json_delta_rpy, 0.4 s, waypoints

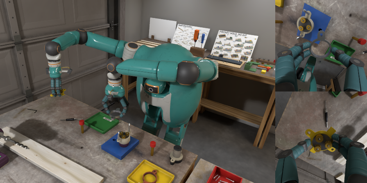R 463 -410 171, 0 1 -100, 75 66 1, 50, tips 0 -34 145, 12 33 147, -12 34 146. L 427 -47 163, 0 0 -100, 35 -94 0, 50, tips 0 34 145, 12 -34 147, -12 -34 146. Base. Camera 1101 511 721, -75 -48 -45, -56 83 4

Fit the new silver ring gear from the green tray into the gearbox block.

{"right": {"position": {"x": -0.2, "y": -0.2, "z": -0.4}, "rotation": {"roll": 0.3, "pitch": -0.3, "yaw": 0.0}, "grip": 0.28, "thumb": {"thumb_x": 0.0, "thumb_y": 7.7, "thumb_z": -1.6}, "index": {"index_x": 0.0, "index_y": -6.6, "index_z": -1.0}, "middle": {"middle_x": 0.0, "middle_y": -6.9, "middle_z": -1.0}}, "left": {"position": {"x": 24.8, "y": 70.1, "z": -6.0}, "rotation": {"roll": 0.3, "pitch": 0.0, "yaw": -19.4}, "grip": 0.29, "thumb": {"thumb_x": 0.0, "thumb_y": -15.7, "thumb_z": -3.7}, "index": {"index_x": 0.0, "index_y": 13.1, "index_z": -2.2}, "middle": {"middle_x": 0.0, "middle_y": 12.3, "middle_z": -2.0}}, "base": {"forward": 0.3, "left": 0.5, "turn_left": 0.0}}
